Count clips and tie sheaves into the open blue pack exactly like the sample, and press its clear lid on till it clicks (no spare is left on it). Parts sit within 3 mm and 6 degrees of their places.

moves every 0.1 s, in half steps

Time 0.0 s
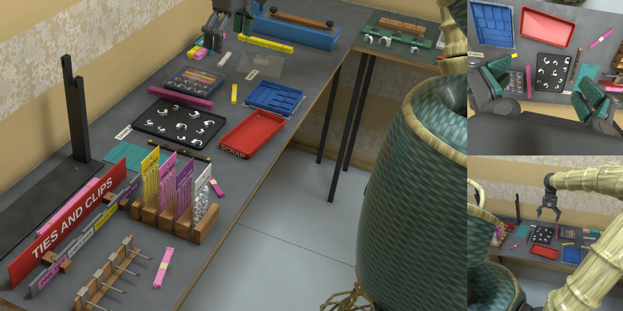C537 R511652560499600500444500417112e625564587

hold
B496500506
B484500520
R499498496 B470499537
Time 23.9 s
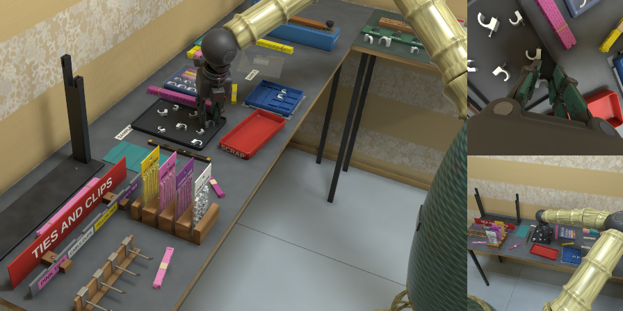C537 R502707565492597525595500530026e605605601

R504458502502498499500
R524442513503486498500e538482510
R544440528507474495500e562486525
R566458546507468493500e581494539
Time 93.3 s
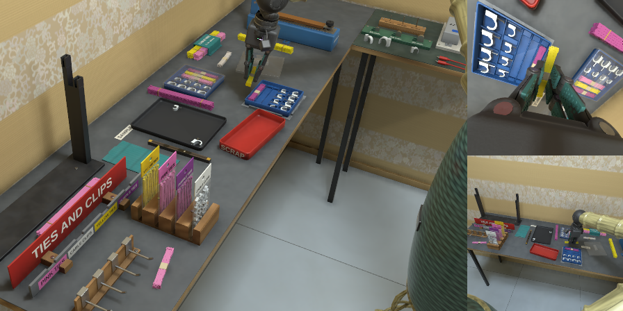C537 R534695603487599506405485526014e655600615

R551534496502522510500e558514513
R527542496501518509500
R510534498502512506500
R504524499501508504500
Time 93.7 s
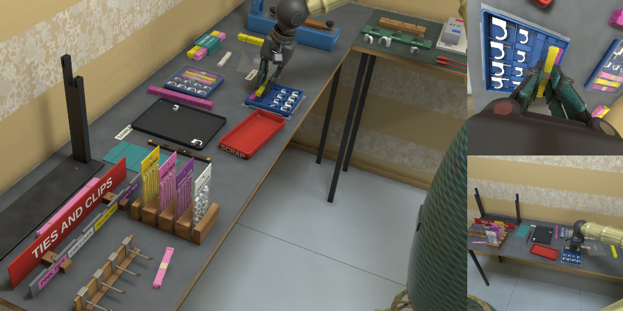C537 R541703603481598510410478538014e663602617

hold
hold
R499500498
hold
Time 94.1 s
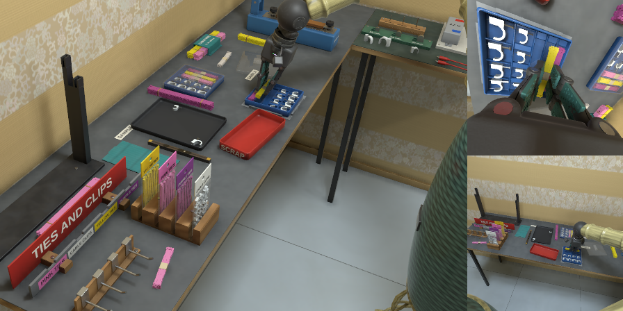C537 R541704603480597510411478540014e663603617

hold
R500506497
R500512497
R499514498
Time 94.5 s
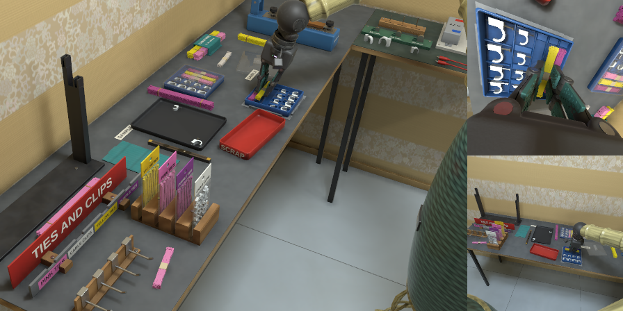C537 R541706603480597510411478540014e662603617

R499512498
R499508498
R500504500500500500510
R500500500500500500505
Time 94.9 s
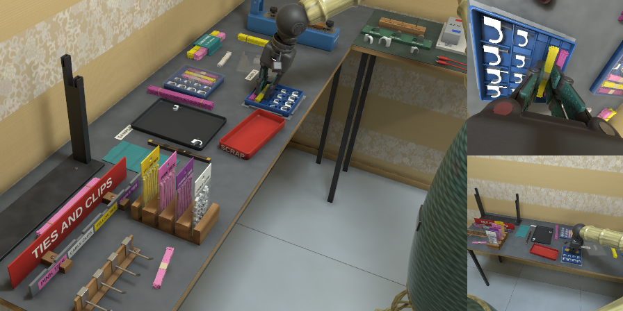C537 R541708603480597510411478540015e661603617

hold
hold
hold
hold
R500476497e507500500
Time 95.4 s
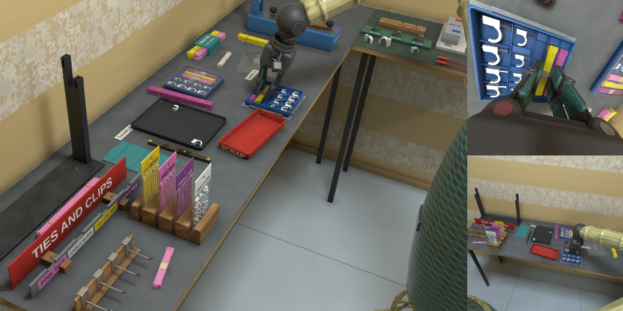C537 R541708603480597510411478540020e661603617

R500450497500498497503e517494496
R502420499e522484490
R500402500500498497500e524476486
R499384498500498497500e523470481
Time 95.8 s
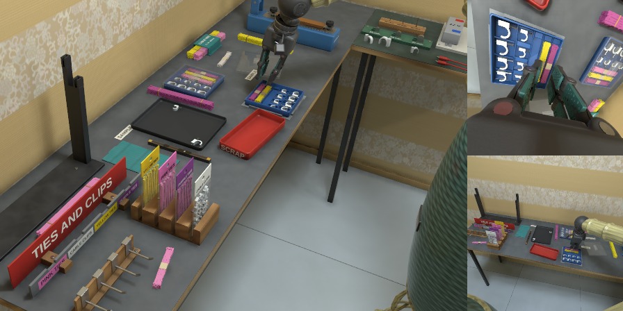C537 R542692603481598510410479539023e666600615

R499376498499496496500e520468479
R498374494e514466475
R495378486498496497500e505462472
R484396455499496496500e484480484
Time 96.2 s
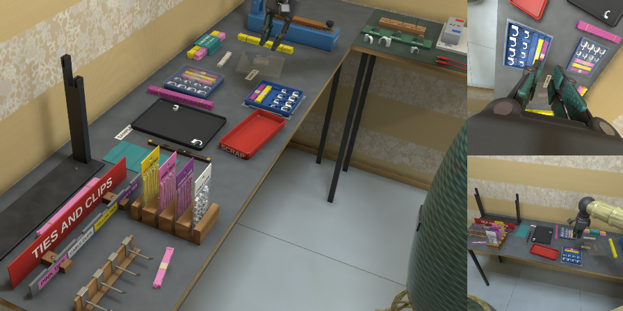C537 R541665601483598508409481537023e670593610

R472422422499496496500e458502503
R463458399499496496500e441492492
R460486387499498496500e433466471
R459500375499498496500e427452456
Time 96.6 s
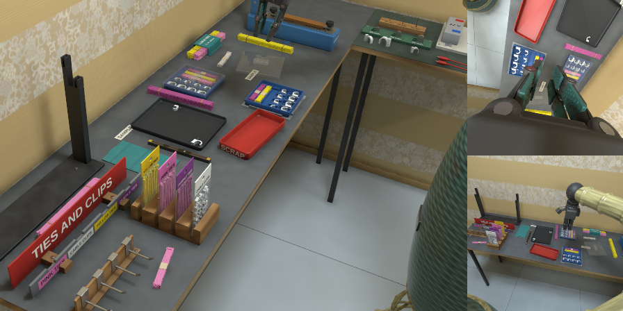C537 R534654582486599507407484534023e658589607

R458502373499496498500e426452449
R459504378498496497500e426456447
R459502378498496497500e424460443
R457502376498496497500e423464442
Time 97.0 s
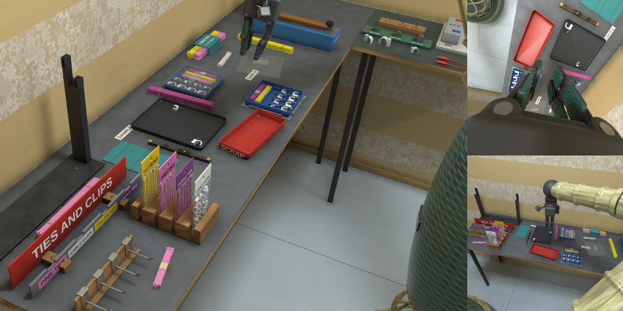C537 R525653555488599507406487532023e642578595

R459502375498496497500e423468439
R459502378496496498500e423470435
R459504378e423474432
R457504376499496498500e424480429
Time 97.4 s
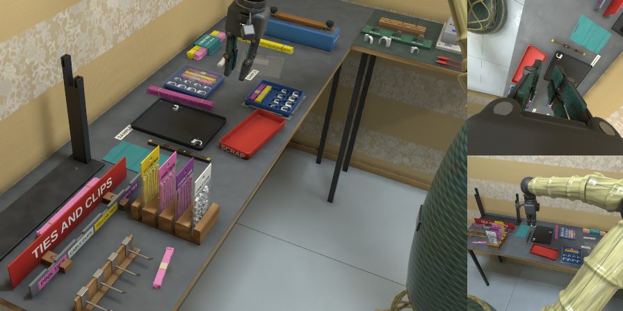C537 R516653528490599505405489530023e625571580

R457504376498496497500e422486427
R459502382496496498500e433478415
R460502387497496500500e439480413
R461500385499496498500e436490418
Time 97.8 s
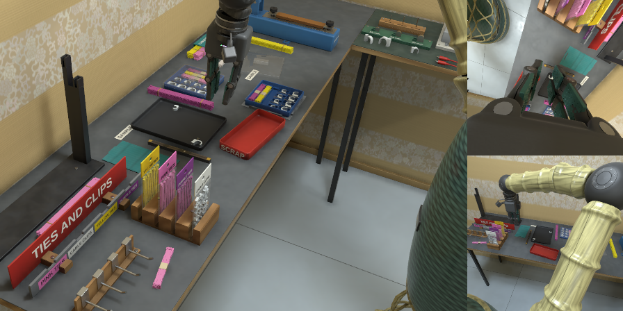C537 R507654503492600504404492527023e610567562

R459502382498496497500e431500419
R457504379e433506418
R459502378499498498500e435510414
R460502377498496497500e437514413
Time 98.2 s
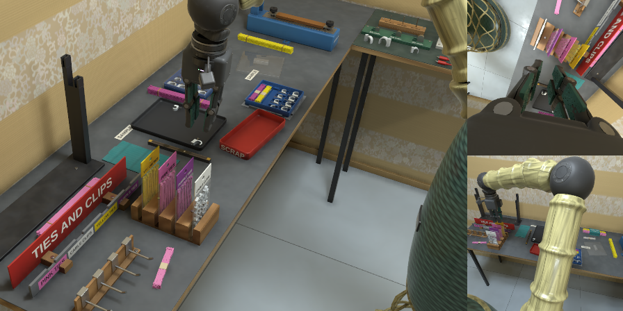C537 R497654476495600504403494525023e594568543

R458502381496496498500e439518413
R459512382497496500500e439524413
R463528387499496498500e439530416
R470564411499496498500e441538436
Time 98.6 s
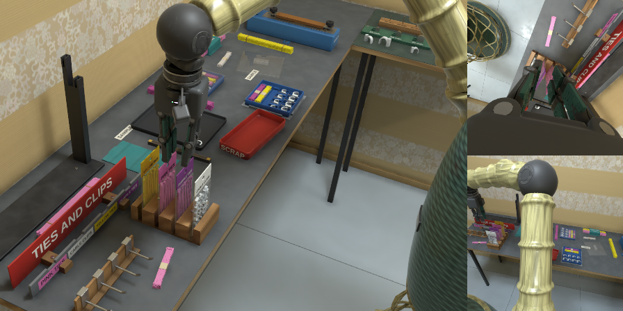C537 R489656451497600502402497522023e581573524

R479598446496496498500e448542463
R491616480e456542487
R498618497497498500500e462540497
R501600502499498498500e468534503
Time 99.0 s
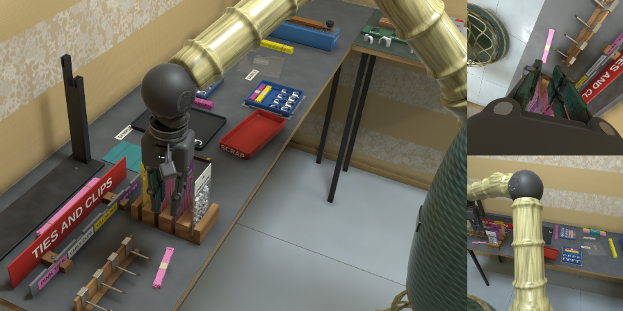C537 R486679443499600501402499520023e571582518

R501580502499498498500e472528502
R501558502
R500536500
R500516500
